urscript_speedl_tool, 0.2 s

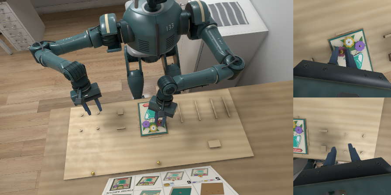R -268 746 380, 12 95 -29, -93 1 -37, 38. L 15 814 348, -14 94 -31, -91 0 41, 22. Base. Camera 851, -5 86 50, 100 5 0

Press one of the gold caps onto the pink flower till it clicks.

speedl(in_tool([0.000, 0.000, 0.000, 0.00, 0.00, 0.00]), a=5) # right
rq_move(166) # right
speedl(in_tool([0.000, 0.000, 0.000, 0.00, 0.00, 0.00]), a=5) # left
rq_move(204) # left
set_base([0.000, 0.000, 0.00])
